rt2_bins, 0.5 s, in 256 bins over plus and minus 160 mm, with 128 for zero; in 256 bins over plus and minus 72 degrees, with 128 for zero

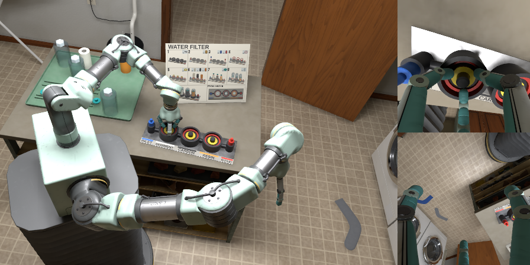R 599 -284 321, 0 0 -100, 0 100 0, 142, tips 0 -82 147, 71 41 147, -71 41 147. L 450 241 55, -1 0 -100, 98 18 -1, 39, tips 0 28 147, 24 -14 146, -23 -14 146. Base. Camera 60 -722 1321, 31 55 -78, 92 -39 9

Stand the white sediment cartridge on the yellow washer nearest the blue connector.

0 128 128 128 128 128 128 0 128 128 128 128 128 128 128 128 128 128 128 146 128 128 128 182 128 128 128 128 128 128 128 128 128 128 128 128
